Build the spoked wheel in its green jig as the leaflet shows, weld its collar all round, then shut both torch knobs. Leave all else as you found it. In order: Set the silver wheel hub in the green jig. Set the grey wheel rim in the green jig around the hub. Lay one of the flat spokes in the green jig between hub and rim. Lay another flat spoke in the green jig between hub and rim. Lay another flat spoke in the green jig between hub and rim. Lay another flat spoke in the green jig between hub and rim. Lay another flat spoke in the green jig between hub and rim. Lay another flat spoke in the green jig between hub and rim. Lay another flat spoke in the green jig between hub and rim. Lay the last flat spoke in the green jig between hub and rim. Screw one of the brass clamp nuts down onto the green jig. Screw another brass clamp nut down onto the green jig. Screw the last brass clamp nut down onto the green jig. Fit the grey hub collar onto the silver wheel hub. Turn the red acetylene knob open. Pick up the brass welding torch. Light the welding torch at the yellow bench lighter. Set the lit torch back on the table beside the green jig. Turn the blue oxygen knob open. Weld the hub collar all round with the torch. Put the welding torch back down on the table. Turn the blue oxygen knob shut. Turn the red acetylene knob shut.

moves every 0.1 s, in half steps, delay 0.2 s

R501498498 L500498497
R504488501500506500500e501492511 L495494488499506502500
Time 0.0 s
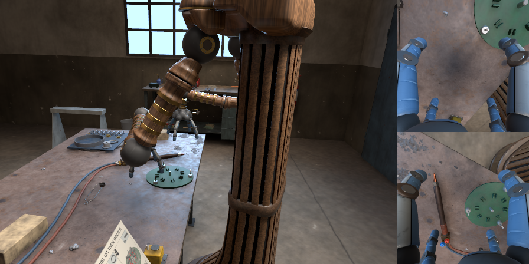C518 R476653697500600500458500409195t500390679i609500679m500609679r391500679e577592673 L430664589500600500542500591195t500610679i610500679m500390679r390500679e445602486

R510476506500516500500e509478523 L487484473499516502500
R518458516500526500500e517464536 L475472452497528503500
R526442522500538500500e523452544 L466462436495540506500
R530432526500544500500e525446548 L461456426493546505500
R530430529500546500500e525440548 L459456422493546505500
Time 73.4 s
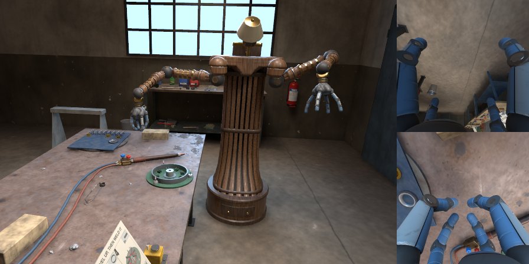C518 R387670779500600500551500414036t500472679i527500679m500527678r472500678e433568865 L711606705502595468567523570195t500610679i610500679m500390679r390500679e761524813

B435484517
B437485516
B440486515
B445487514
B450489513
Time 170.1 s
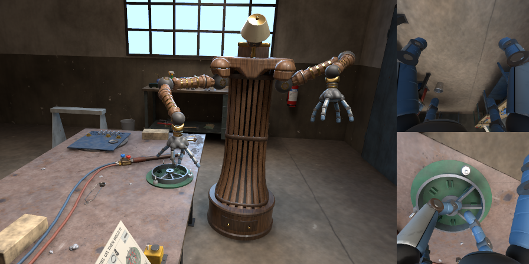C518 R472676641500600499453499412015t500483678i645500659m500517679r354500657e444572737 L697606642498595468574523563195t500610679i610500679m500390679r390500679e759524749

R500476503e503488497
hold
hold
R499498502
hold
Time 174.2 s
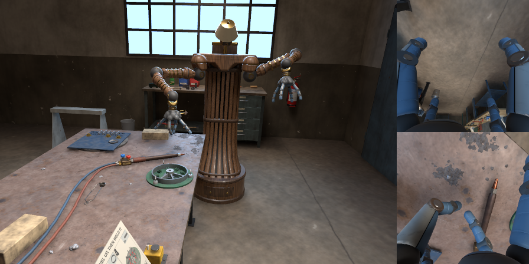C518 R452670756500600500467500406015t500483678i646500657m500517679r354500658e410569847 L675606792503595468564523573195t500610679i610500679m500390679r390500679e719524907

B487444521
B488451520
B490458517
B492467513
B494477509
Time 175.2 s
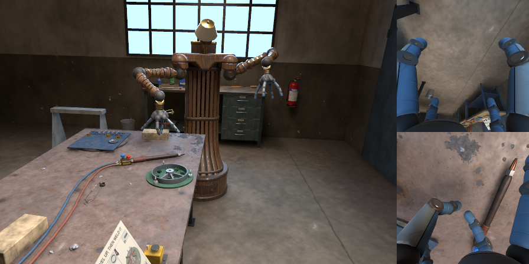C518 R430670755500600500478500402015t500483678i646500657m500517679r354500658e378569840 L647606816507595468555523580195t500610679i610500679m500390679r390500679e678524936

hold
hold
hold
hold
hold
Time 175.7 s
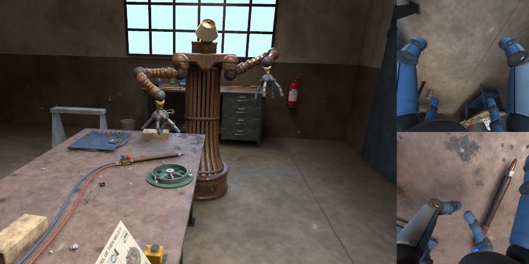C518 R431670755500600500478500402015t500483678i646500657m500517679r354500658e378569840 L647606816507595468555523580195t500610679i610500679m500390679r390500679e678524936

R480500514500506500500
R454500526500512500500
R422502544500520500500e457496547
R398504557500528500500e445492566
R386504565500532500500e442494577
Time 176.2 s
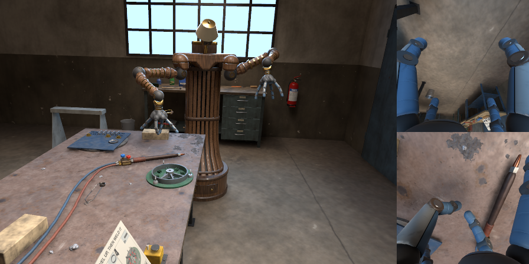C518 R426670758500600500474500403015t500483678i646500657m500517679r354500658e375568844 L648606816507595468555523580195t500610679i610500679m500390679r390500679e678524936

R384506566501534498500e444496583
R383504565500534500500e451492582
R383506565500532500500e456496581
R383504565500532500500e461496582
R381504567501534498500e466500579
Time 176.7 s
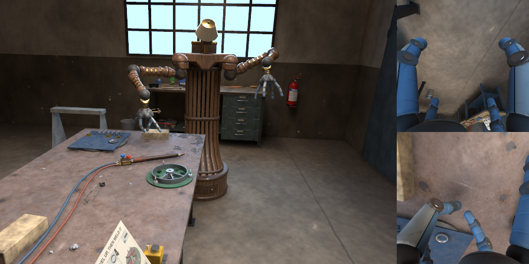C518 R396672775500600499447499416015t500483678i646500657m500517679r354500658e359566867 L647606817507595468555523580195t500610679i610500679m500390679r390500679e678524936

R381504567502534501500e471502576
R383506568502532501500e477498573
R384504566500532500500e481498568
R383504565500534500500e484502568
R384506566502534501500e487506560
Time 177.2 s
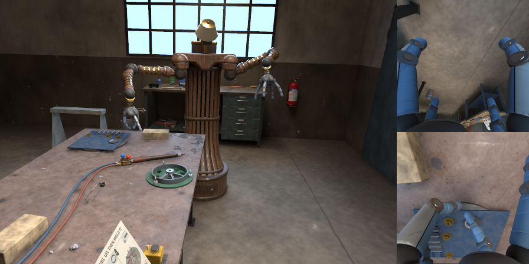C518 R360674795500600500421500439015t500483678i646500657m500517679r354500658e349565894 L647606816507595468555523580195t500610679i610500679m500390679r390500679e678524936

R383504565502532501500e491506553
R383504565502532501500e494506550
R384504566499532502500e493510547
R384502566499532502500e494514540
R383504568502534501500e498514533
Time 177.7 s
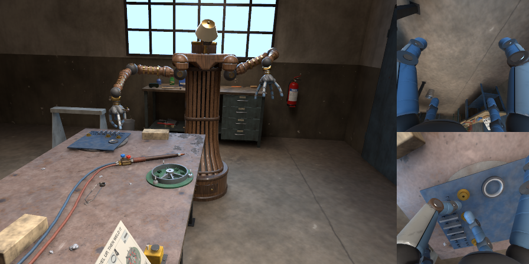C518 R328675814501600500406501467015t500483678i646500657m500517679r354500658e347567911 L647606816507595468555523580195t500610679i610500679m500390679r390500679e678524936

R384504566502534501500e499516523
R385504562500532503500e498520511
R394508559500530503500e501522508
R412514553500526503500e498528499
R446528532500516503500e501530493
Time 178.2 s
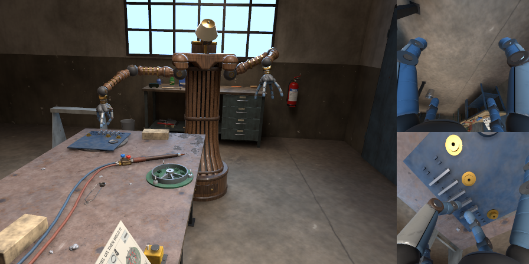C518 R299677830501600500400501495015t500483678i646500657m500517679r354500658e346571916 L647606816507595468555523580195t500610679i610500679m500390679r390500679e678524936

R481542513e500528487
R499536502
R503524500
R503510500
hold
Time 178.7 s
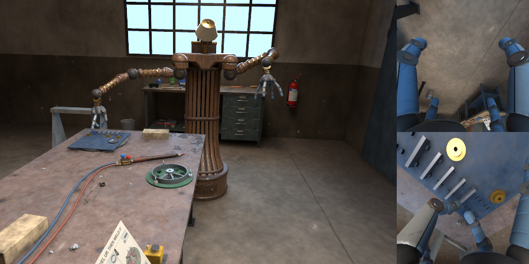C518 R285685838501600500400501508015t500483678i646500657m500517679r354500658e346579915 L647606816507595468555523580195t500610679i610500679m500390679r390500679e678524936

hold
hold
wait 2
R504496501
hold
hold
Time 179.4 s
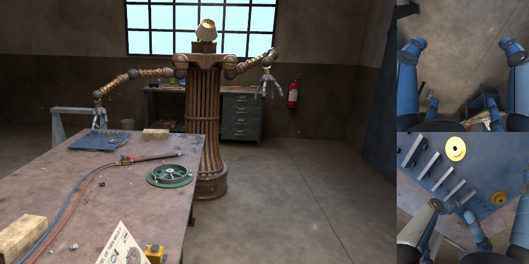C518 R286687838500600500400500508015t500483678i646500657m500517679r354500658e346580915 L647606816507595468555523580195t500610679i610500679m500390679r390500679e678524936

hold
R502514501500502500500
R502532501
R502534501500502500500
R502528501
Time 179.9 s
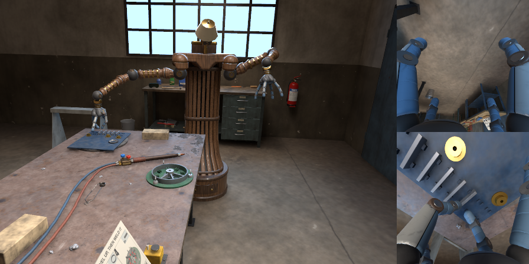C518 R286689838500600500400500509015t500483678i646500657m500517679r354500658e346581914 L647606816507595468555523580195t500610679i610500679m500390679r390500679e678524936

R503522503
R502516504
hold
R502500501
Rt500502500m500498500
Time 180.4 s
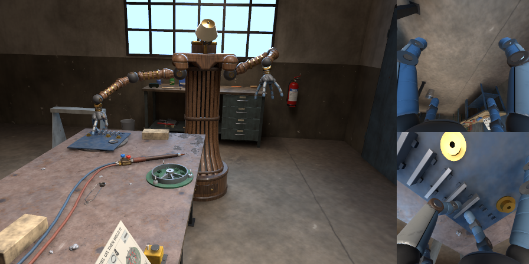C518 R286697838500600500400500510015t500483678i646500657m500517679r354500658e347586913 L647606816507595468555523580195t500610679i610500679m500390679r390500679e678524936

Rt500504500m500496500
Rm500495500
Rt500504500m500495500
Rt500504500m500495500
Rt500504500m500497500
Rt500504498i499500501m500493496
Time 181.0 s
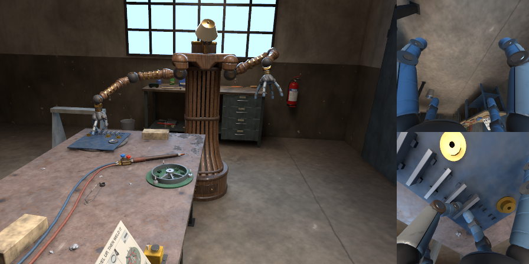C518 R286697838500600500400500510007t500487679i646500657m500513679r354500658e347586913 L647606816507595468555523580195t500610679i610500679m500390679r390500679e678524936

Rt500513491i494500505m500478485r504500504
Rt500522484i492500506m500466474r507500506
Rt500524482i492500506m500464471r507500506
Rt500524483i492500506r508500506
Ri492500506r508500506
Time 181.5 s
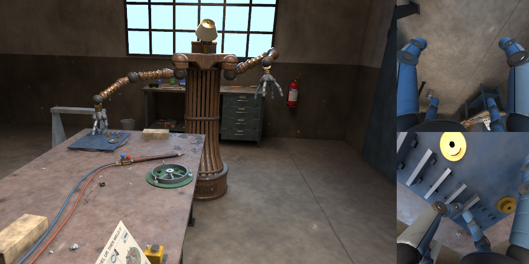C518 R286697838500600500400500510002t500489678i641500661m500511678r357500660e347587913 L647606816507595468555523580195t500610679i610500679m500390679r390500679e678524936

Ri492500505m500464472r508500506
Ri492500505r508500505
Ri492500505r508500505
R502494501i492500505r506500504
R502480501i491500505r507500504
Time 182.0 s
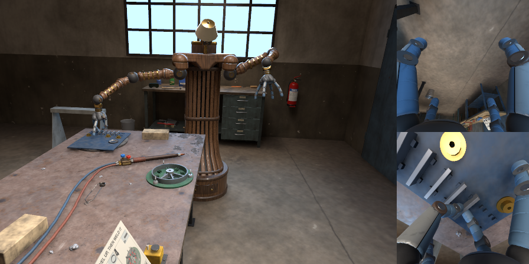C518 R286697838500600500400500510001t500490677i628500670m500511678r371500670e347586913 L647606816507595468555523580195t500610679i610500679m500390679r390500679e678524936

R502460501i491500504e497470503
R500436503r503500501
R500418503r502500501
R503412503r503500501
R503416503e499454510
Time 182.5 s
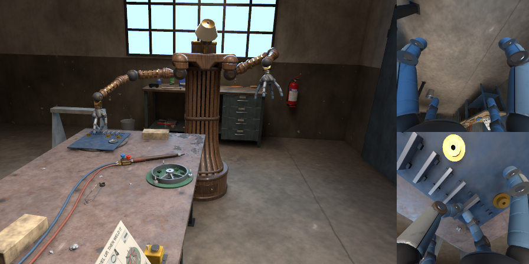C518 R286689838500600500400500510001t500490677i617500676m500511678r379500675e346581914 L647606816507595468555523580195t500610679i610500679m500390679r390500679e678524936

R500434503e500460503
R500456500r504500501e501474498
R502478501
hold
R502496501
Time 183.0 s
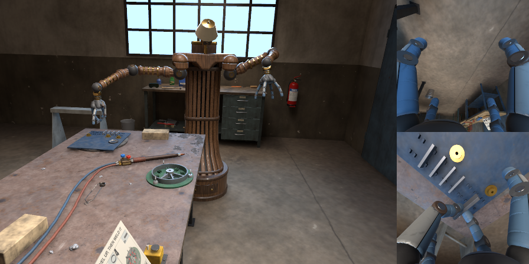C518 R286670838500600500400500510001t500490677i616500676m500511678r382500676e346569918 L647606816507595468555523580195t500610679i610500679m500390679r390500679e678524936

hold
hold
B501505498
B504515494
B507526490
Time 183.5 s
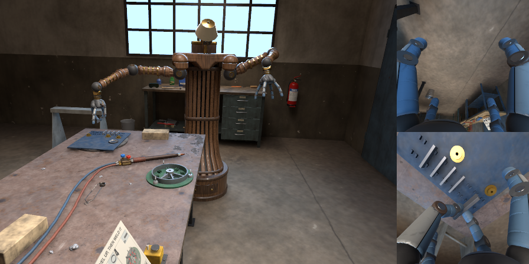C518 R286670838500600500400500510001t500490677i616500676m500511678r385500677e346569918 L647606816507595468555523580195t500610679i610500679m500390679r390500679e678524936

B509536487
B512545484
B514552481
B515557479
B516561477
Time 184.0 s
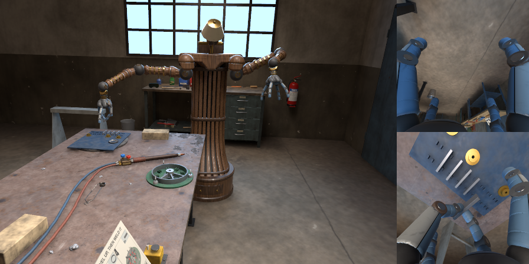C518 R300669846500600500401500515001t500490677i616500676m500511678r385500677e361568922 L660606807505595468559523578195t500610679i610500679m500390679r390500679e694524926

B517563476
B518563476
B517561477
B516557478
B514552480
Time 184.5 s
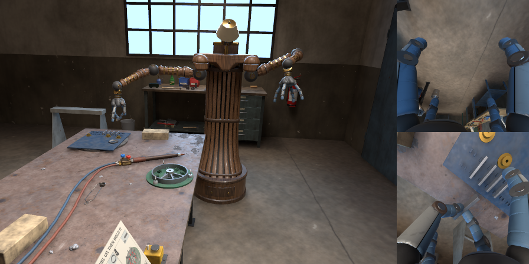C518 R327669858500600500403500523001t500490677i616500676m500511678r385500677e394569928 L682606787503595468565523572195t500610679i610500679m500390679r390500679e726524903

B512545483
B510537486
B507528490
B504517494
B502507497
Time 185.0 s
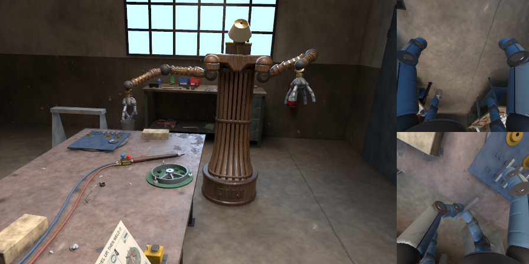C518 R349669866500600500405500530001t500490677i616500676m500511678r385500677e423569932 L698606770500595468570523567195t500610679i610500679m500390679r390500679e752524881

B504502499
B509502500
B515503500
B521505499
B528507499
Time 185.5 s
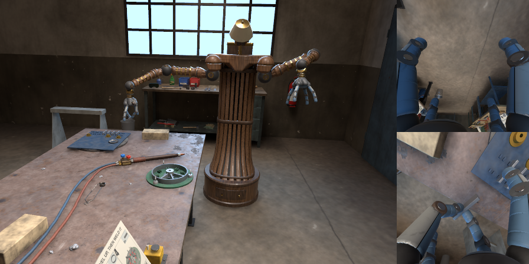C518 R349670865500600500405500530001t500490677i616500676m500511678r385500677e425569930 L698605768500594467571523567195t500610679i610500679m500390679r390500679e754524878

B533509499
B538510498
B543510498
B547511498
B550512498
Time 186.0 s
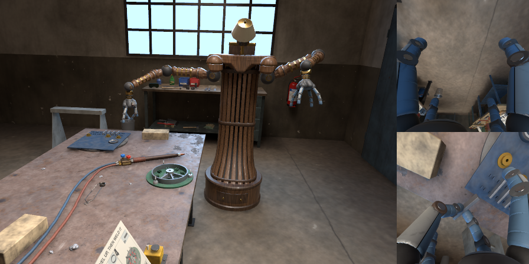C518 R352669845500600500405500531001t500490677i616500676m500511678r385500677e428569909 L700606746500595467571523566195t500610679i610500679m500390679r390500679e756524855

B553513497
B556514497
B557515498
B558515498
B559514497
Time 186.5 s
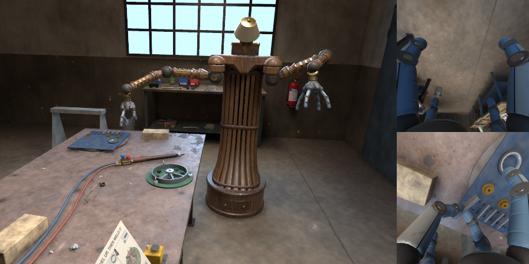C518 R354670820500600500405500532001t500490677i616500676m500511678r385500677e430569887 L701606717500595468572523566195t500610679i610500679m500390679r390500679e758524830

B559514497
B557514498
B555514498
B552513497
B549512498
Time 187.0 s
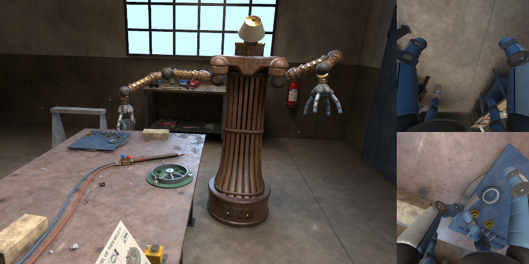C518 R357670789500600500405500533001t500490677i616500676m500511678r385500677e434569855 L703606683499595468572523565195t500610679i610500679m500390679r390500679e761524795

B546511498
B542510498
B537509498
B532508499
B526507499
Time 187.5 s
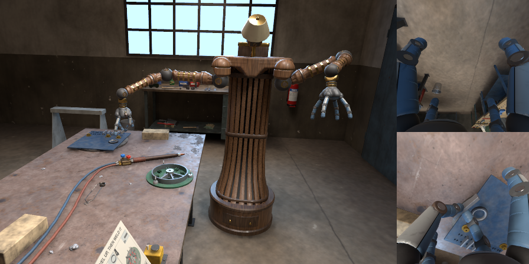C518 R359670765500600501406500534001t500490677i616500676m500511678r385500677e436569830 L704606656499595468573523565195t500610679i610500679m500390679r390500679e763524767

B520505499
B514504499
B507502500
hold
hold
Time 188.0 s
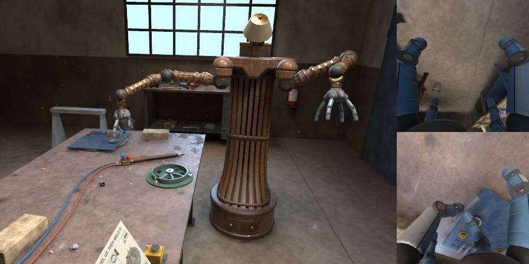C518 R360670754500600501406500534001t500490677i616500676m500511678r385500677e438569817 L704606644499595468573523564195t500610679i610500679m500390679r390500679e764524753

hold
hold
hold
hold
hold
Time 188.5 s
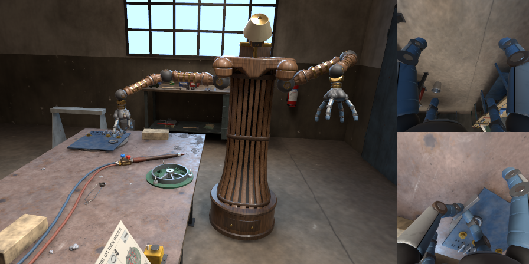C518 R359670754500600500406500534001t500490677i616500676m500511678r385500677e438569816 L704606644499595468573523564195t500610679i610500679m500390679r390500679e764524752

hold
R519498487500490500500
R540500469500480500500
R564502447500466500500
R583502432500456500500e500486494
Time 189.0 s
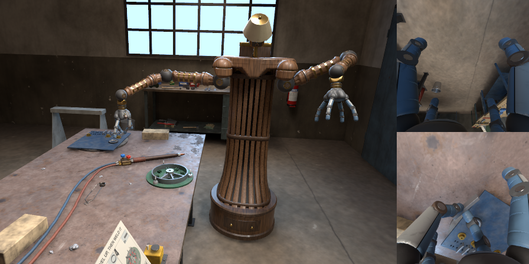C518 R362670752500600500404500529001t500490677i616500676m500511678r385500677e438569816 L704606644499595468573523564195t500610679i610500679m500390679r390500679e764524752

R592504424500452500500e498488487
R594506422498450499500e497490482
R594506422498450499500e495494475
R594504422498450499500e493500468
R594504422498448499500e493500462
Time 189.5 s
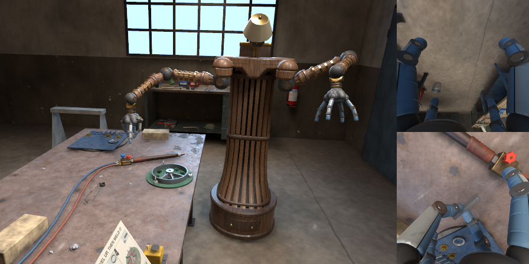C518 R387672729499600501402500481001t500490677i616500676m500511678r385500677e437565813 L705606644499595468573523564195t500610679i610500679m500390679r390500679e764524752

R594506422500450497500e492504454
R594506422500450497500e494504449
R595506421498450499500
R594504422500450500500
R594504422500450500500e496506431
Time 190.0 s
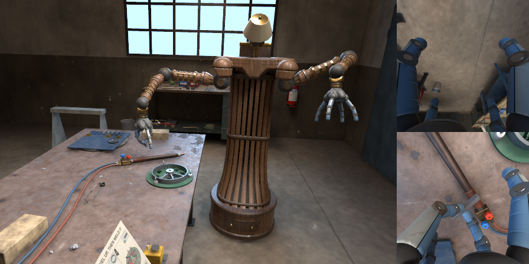C518 R412675706500600500423500437001t500490677i616500676m500511678r385500677e435566801 L705606644499595468573523564195t500610679i610500679m500390679r390500679e764524752

R595506421498450499500e499506425
R594506422498450499500e501510422
R594504422498450499500e504514419
R594504422498450499500e508514414
R594506422498450499500e512516413
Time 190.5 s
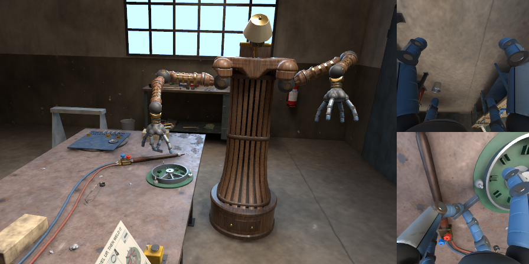C518 R435677686500600500457500410001t500490677i616500676m500511678r385500677e435567785 L705606644499595468573523564195t500610679i610500679m500390679r390500679e764524752

R594506422498450499500e516520411
R592504421498450499500e522516408
R592506424499450502500
R587512430499454502500
R574516439498460499500e530524423
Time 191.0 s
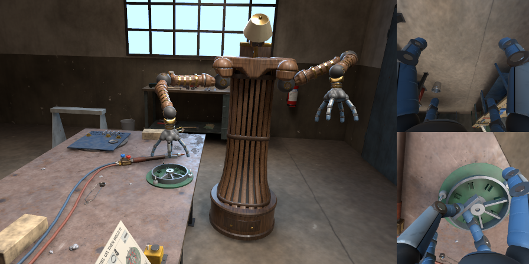C518 R460679663501600500505500400001t500490677i616500676m500511678r385500677e438571761 L705606644499595468573523564195t500610679i610500679m500390679r390500679e764524752

R544532464498476499500e523522446
R515542489498492499500e512528474
R502536501497498500500e504526493
R499524504
hold
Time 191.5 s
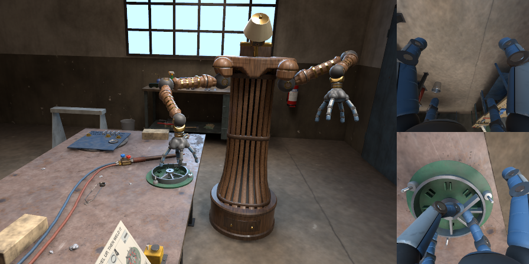C518 R473687652501600501530500404001t500490677i616500676m500511678r385500677e444577744 L705606644499595468573523564195t500610679i610500679m500390679r390500679e764523752

R500500503
hold
hold
R499498502
hold
R497498503
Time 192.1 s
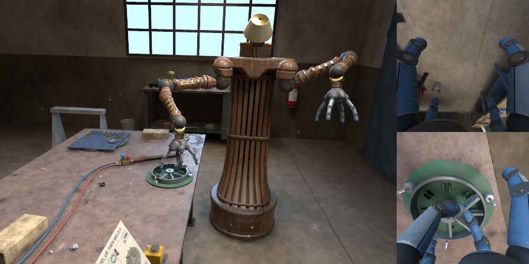C518 R474690652500600500530500405001t500490677i616500676m500511678r385500677e444579745 L705606644499595468573523564195t500610679i610500679m500390679r390500679e764524753

R497498503
hold
hold
R499510502
R500522500500502500500
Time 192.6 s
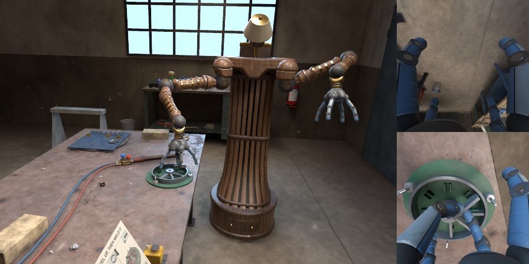C518 R473690652500600500530499405001t500490677i616500676m500511678r385500677e444579745 L705606644499595468573523564195t500610679i610500679m500390679r390500679e764524753

R500528500
R500526500
R502524501500500500500
R500520503
R500518503
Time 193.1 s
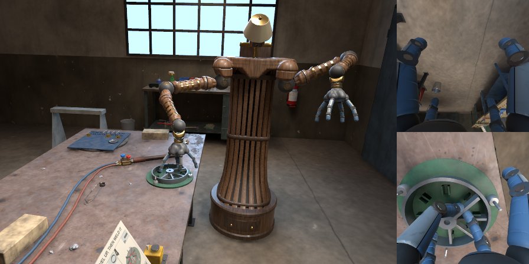C518 R473697652500600500529500404001t500490677i616500676m500511678r385500677e445585744 L705606644499595468573523564195t500610679i610500679m500390679r390500679e764524753

R500518503
hold
hold
hold
R499504502t500518488m500472480
Rt500506496m500490494
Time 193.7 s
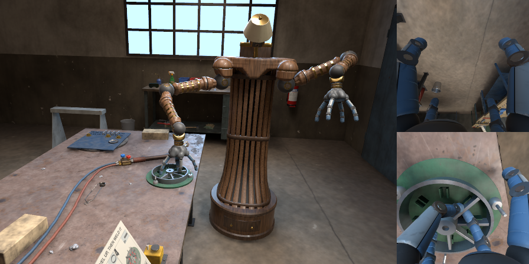C518 R473700652500600500529500404001t500490677i616500676m500510678r385500677e445587743 L705606644499595468573523564195t500610679i610500679m500390679r390500679e764524753

R500504503t500499500m500501500
Rt500499500m500501500
Rt500499500m500502500
Rt500498499m500502499
Rt500497499i502500499m500504499r498500499 L500498503
Rt500497500m500504500
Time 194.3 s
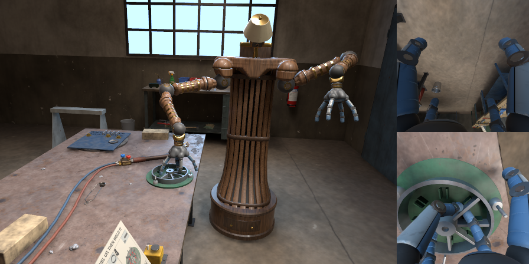C518 R473701652500600500529500404006t500487678i616500676m500513679r385500677e445587743 L705606644499595468573523564195t500610679i610500679m500390679r390500679e764524753

Ri510500495r490500495
Ri519500490r481500490
Rt500499501i520500488m500501501r482500490
Rt500499501i514500491r485500491
Ri508500494r485500491
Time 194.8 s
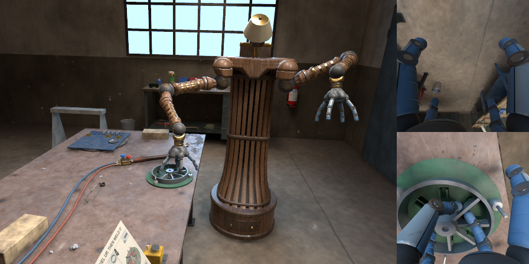C518 R473701652500600500529500404013t500484678i626500672m500517678r380500675e445587743 L705606644499595468573523564195t500610679i610500679m500390679r390500679e764524753

R493494499r483500490e502490494
R493478499r480500487
R493456499r474500481
R500432503i503500498r492500493
R502410501t500499500i504500497r494500495e493448508
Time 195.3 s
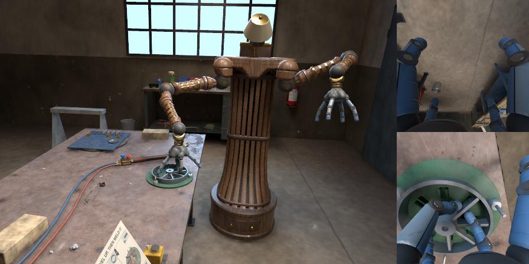C518 R473699652501600500529500404015t500483679i641500662m500518679r363500666e445585743 L705606644499595468573523564195t500610679i610500679m500390679r390500679e764524752

R502402501i504500497r496500496e496440502
R500406500e499448502
R502428501i501500499r497500497e499462504
R499450502r496500496
R500476503i502500498
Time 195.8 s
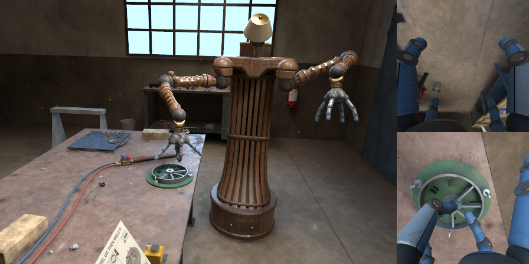C518 R473677652500600500529500404016t500482679i645500659m500518679r357500660e443572746 L705606644499595468573523564195t500610679i610500679m500390679r390500679e764524752

hold
hold
hold
Ri503500497
hold
hold
